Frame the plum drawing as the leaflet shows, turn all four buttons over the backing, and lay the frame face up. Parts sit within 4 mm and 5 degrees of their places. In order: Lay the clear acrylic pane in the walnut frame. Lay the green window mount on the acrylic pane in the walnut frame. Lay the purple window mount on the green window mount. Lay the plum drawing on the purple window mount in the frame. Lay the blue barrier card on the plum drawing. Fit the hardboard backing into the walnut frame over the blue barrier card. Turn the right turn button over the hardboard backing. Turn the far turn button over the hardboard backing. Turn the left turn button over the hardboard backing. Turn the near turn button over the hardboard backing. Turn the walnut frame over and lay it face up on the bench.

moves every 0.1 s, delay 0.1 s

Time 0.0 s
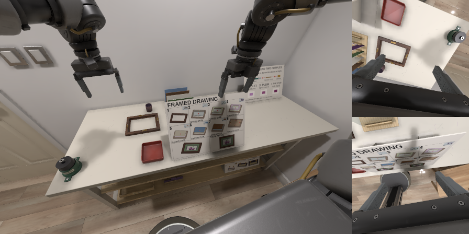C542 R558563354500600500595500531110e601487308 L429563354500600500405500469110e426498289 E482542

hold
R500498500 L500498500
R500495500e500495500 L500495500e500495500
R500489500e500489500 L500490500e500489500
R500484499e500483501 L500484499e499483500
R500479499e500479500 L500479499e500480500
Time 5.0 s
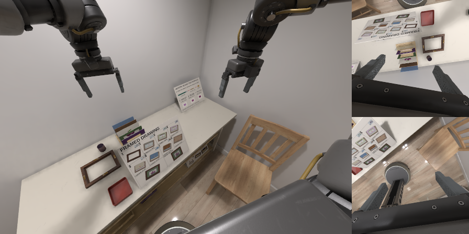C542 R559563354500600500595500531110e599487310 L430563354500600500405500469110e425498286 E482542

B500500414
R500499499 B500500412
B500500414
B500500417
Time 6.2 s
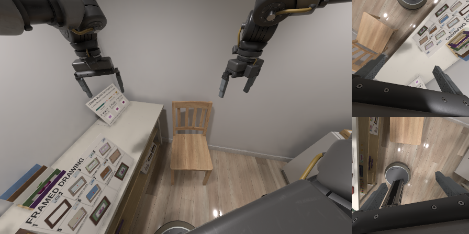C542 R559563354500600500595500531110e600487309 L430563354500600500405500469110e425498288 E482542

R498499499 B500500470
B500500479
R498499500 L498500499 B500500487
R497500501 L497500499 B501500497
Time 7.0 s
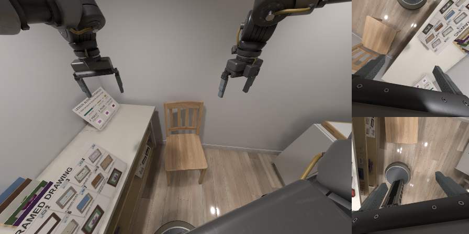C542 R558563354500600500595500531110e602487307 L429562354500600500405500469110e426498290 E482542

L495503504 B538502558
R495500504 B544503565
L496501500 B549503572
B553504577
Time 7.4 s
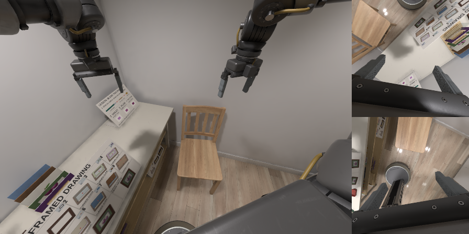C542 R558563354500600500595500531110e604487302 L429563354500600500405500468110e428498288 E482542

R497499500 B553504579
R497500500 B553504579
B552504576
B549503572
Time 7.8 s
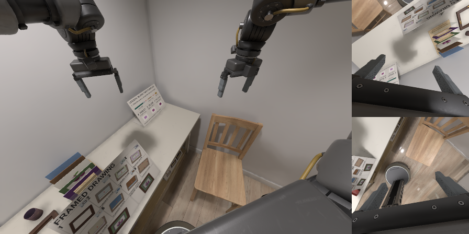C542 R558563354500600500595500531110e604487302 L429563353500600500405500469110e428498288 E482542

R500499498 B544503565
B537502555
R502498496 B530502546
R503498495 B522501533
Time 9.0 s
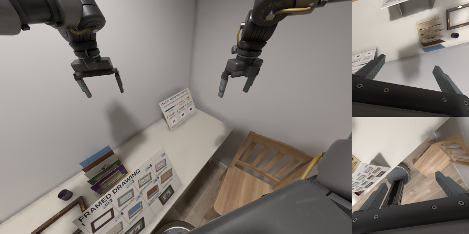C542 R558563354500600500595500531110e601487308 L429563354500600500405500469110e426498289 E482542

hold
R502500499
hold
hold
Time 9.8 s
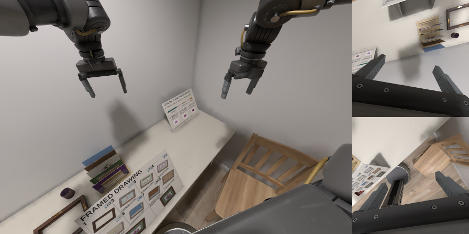C541 R564563351500600500596500527110e605487303 L435564357500600500404500473110e429498292 E484542

E606467
E604467
E581474
hold
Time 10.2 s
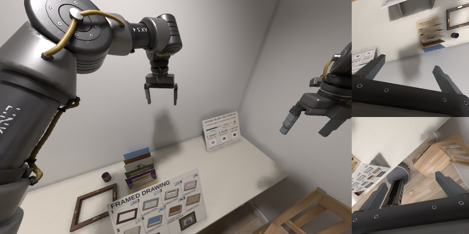C534 R607566314500600500599500487110e625490254 L491566371500600500401500513110e460501314 E508534

hold
hold
hold
hold
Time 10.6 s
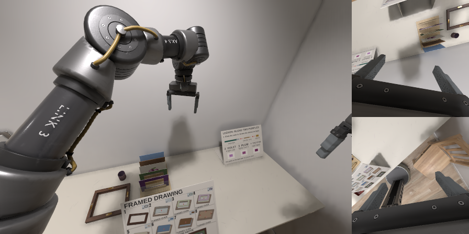C532 R617567301500600500597500475110e628491239 L508567371500600500403500525110e470502318 E514532

hold
hold
L485526504498506503460
L472552506496512505460e478516521
L465567506495515506460e472521525
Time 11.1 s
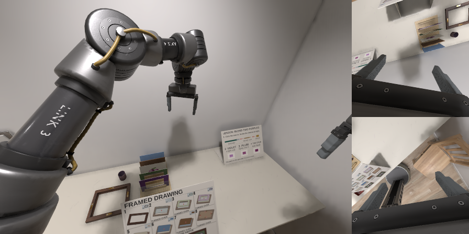C532 R617567301500600500597500475110e627491239 L505572372498600499404498529100e469503319 E514532

L466563504496515505460
L467562500496516504460
L469562495496517504462
L472559491497517503500e474530521
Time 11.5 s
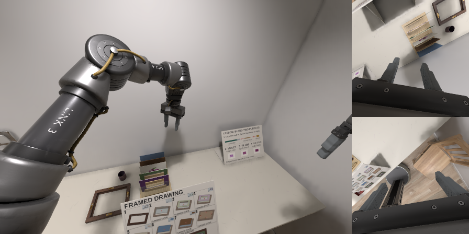C532 R617567301500600500597500475110e628491238 L492597372490599494413495548042e459511328 E514532

L474557489497516502500e472532520
L473558486497517500500e468534519
L470563483497519500500e466538518
L471561479497519499500e465542516
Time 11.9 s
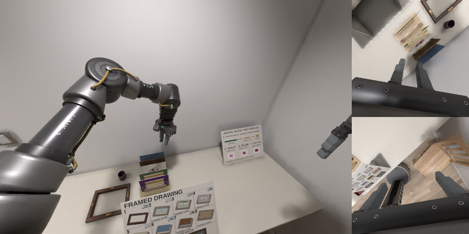C532 R617567301500600500597500475110e628491239 L481620368487599492426495567026e448523336 E514532

L474557477498519498500e464539512
L476554473499519496500e463539509
L478551469500519495500e460538505
L478551464500519494500
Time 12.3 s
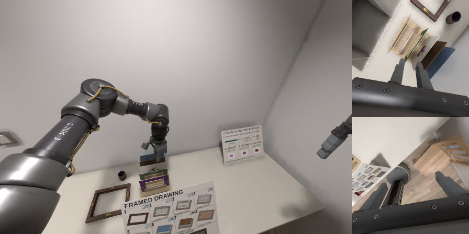C532 R617567301500600500597500475110e628491239 L472643359488599494446499584026e435539341 E514532

L477549460501519493500
L475545456503519492500e452539495
L475539455504518491500
L482525468503512494500
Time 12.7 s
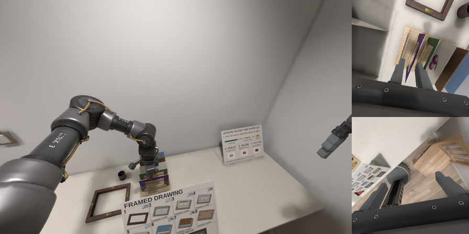C532 R617567301500600500597500475110e628492239 L463661343496600498469501595026e419553341 E514532

L492511485
hold
hold
hold
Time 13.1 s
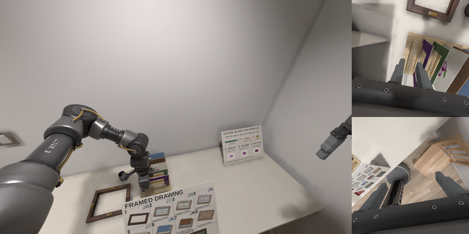C532 R617568301500600500597500475110e628492239 L460666337500600500476500597026e411560339 E514532

hold
hold
L498500500
hold
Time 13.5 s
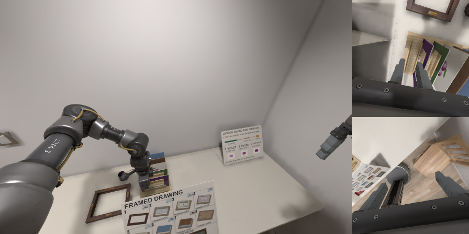C532 R617568301500600500597500475110e628492239 L460666337500600500476500597026e411560339 E514532

hold
hold
hold
L499500500
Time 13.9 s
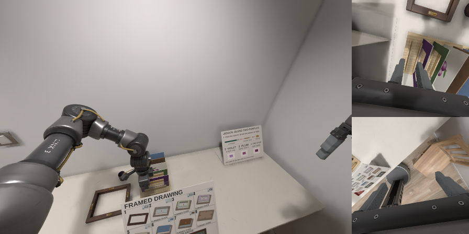C532 R617568301500600500597500475110e628492239 L459666337500600500476500597026e410560339 E514532

L499506500
L498516500500501499500
L499523499
L499523499
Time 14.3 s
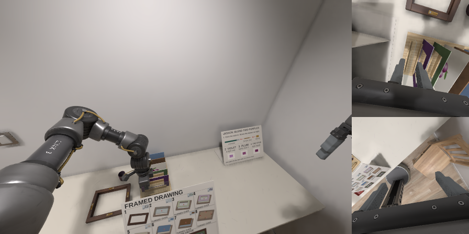C532 R617568301500600500597500475110e628492239 L459670337500600500476500597026e410562339 E514532

L500516500
L500508500
hold
hold
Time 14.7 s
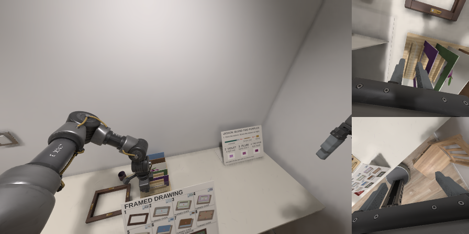C532 R617568301500600500597500475110e628492239 L459675337501600500477500597026e411567338 E514532

L500499500500500500474
hold
L500500500
hold
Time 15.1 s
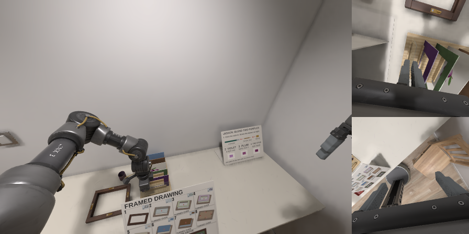C532 R617568301500600500597500475110e628492239 L459675337501600500477500597001e411567338 E514532

hold
hold
L500491500
L499474500
L488466497
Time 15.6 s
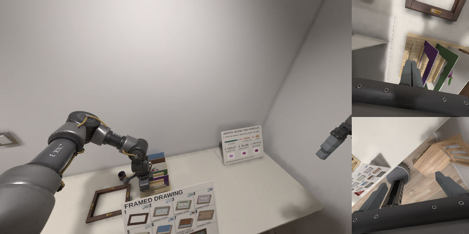C532 R617568301500600500597500475110e628492239 L459674337500600500477500597001e411567338 E514532

L466474492
L448487487e445497476
L438493485502500500500e436500468
Re498501499 L438497487506502500500e438503463
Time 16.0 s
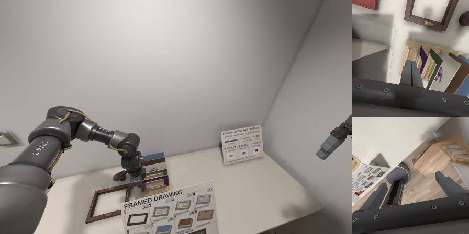C532 R617568301500600500597500475110e627491239 L448664335500600500477500597001e397560334 E514532

L439501489511505501500e438508455
L441506490515506502500e440515447
L445509491518507503500e441515442
L447510492520508502500e444510432
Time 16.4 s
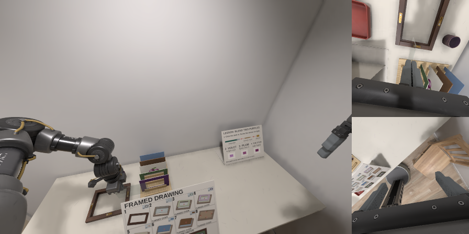C532 R617566301500600500597500475110e628491239 L426664330500599512482488598001e374562317 E514532

L448510493520508502500e447507423
L449510493519507502500e453505418
L452508493518507502500
L455508494518507502500
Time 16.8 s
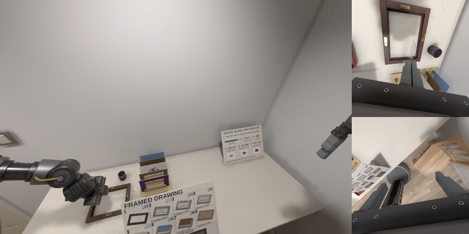C532 R617567301500600500597500475110e628491239 L406668328500593537492463593001e354566290 E514532

L461512496516506502500
L469515498513505502500
L482513500508503501500
hold
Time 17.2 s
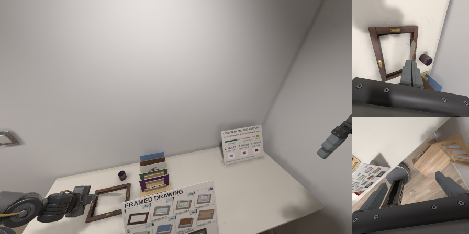C532 R617567301500600500597500475110e628491239 L390672325500584554500446584001e347565275 E514532

hold
hold
hold
hold
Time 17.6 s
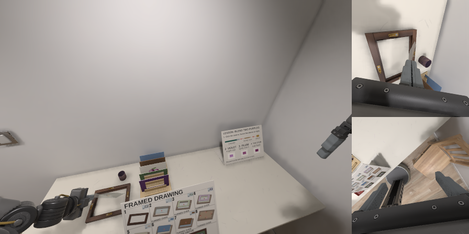C532 R617567301500600500597500475110e628491239 L388674325501582557501443582001e348566275 E514532

hold
L501500500
hold
hold
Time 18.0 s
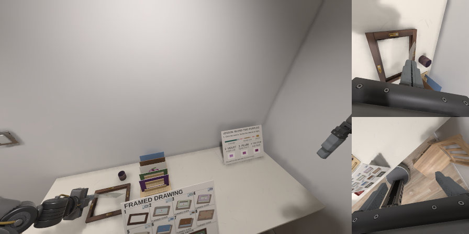C532 R617567301500600500597500475110e628491239 L388674325501582557501443582001e348566275 E514532

L501500500
L500504500
L499509500501501500500
L499514500e504509506
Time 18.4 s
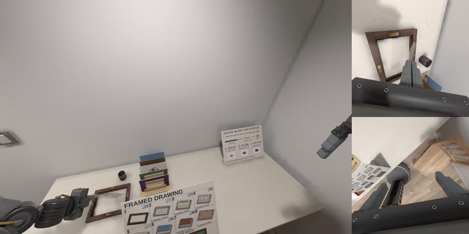C532 R617567301500600500597500475110e628491239 L388675325501582557501443582001e348566276 E514532

L500514501500499499500
L502510503500494499500
L505504507501488500500
L506500508500484500500
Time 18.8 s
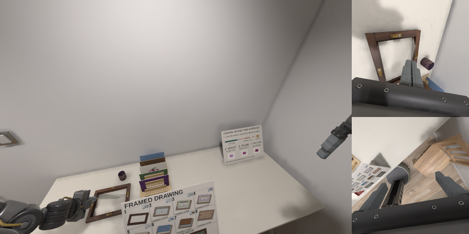C532 R617567301500600500597500475110e628491239 L389680326499582558497442582001e349570279 E514532

L507499509500484500500
L505499508500488500500
L503500507500493500525
L500500504500497500500
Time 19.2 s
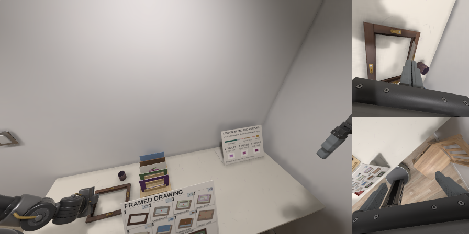C532 R617567301500600500597500475110e628491239 L391680329488582556483442580001e351574283 E514532

hold
hold
L501502498
L503511490
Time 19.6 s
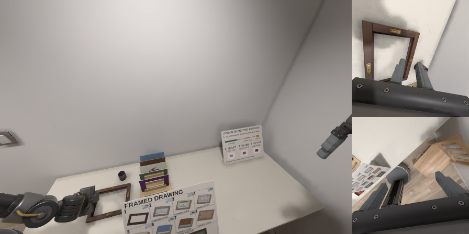C532 R617567301500600500597500475110e628491239 L391680330487582556481442579026e352574284 E514532

L505521483
L505528479
L504530482
L503529486
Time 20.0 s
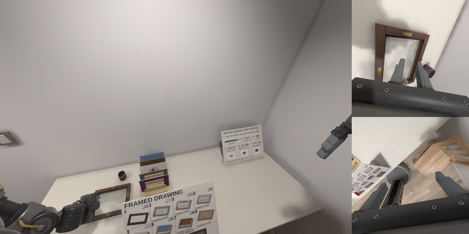C532 R617567301500600500597500475110e628491239 L392688324488582556481442580026e354580286 E514532

L502526490
L502517491
L502507490
L503499488
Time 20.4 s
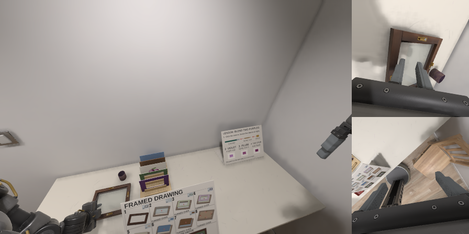C532 R617567301500600500597500475110e628491239 L393697320488582556481442580026e358589288 E514532

L503494488499499500500
L504478493495499499500
L506462499491500498500
L515459509489500497500
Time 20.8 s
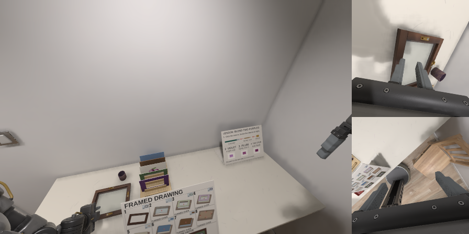C532 R617567301500600500597500475110e628491239 L395692316488584553480446582026e357588287 E514532

L525469515490500497500
L531476521491500498500e508485527
L533478525491500498500e520490543
L534477528490500498500e529490553
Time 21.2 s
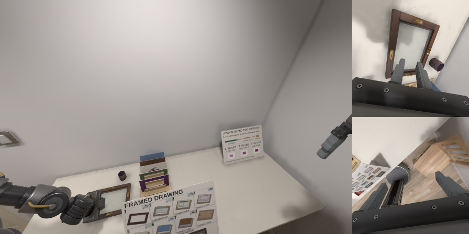C532 R617567301500600500597500475110e628491239 L404680322491590542479457588026e354576289 E514532

L536477529490500499500
L539475530489500499500
L541476531489499499500
L543477532489499498500
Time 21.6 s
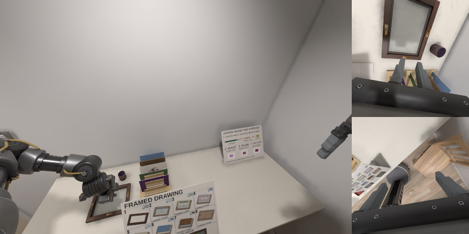C532 R617567301500600500597500475110e628491239 L418671333494595530478469593026e366572308 E514532

L544482533489499498500
L545487534489500498500
L546493534489500498500e548491535
L546497533489500498500e549496531
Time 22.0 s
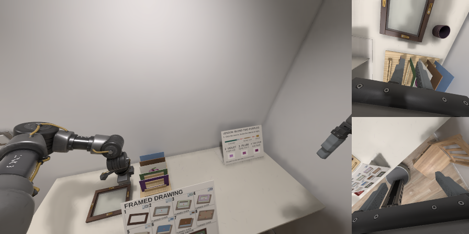C532 R617567301500600500597500475110e628491239 L435665345497599516477484596026e382568324 E514532

L547499533489500497500e551498528
L545500531489500497500
L530500521493500498500
hold
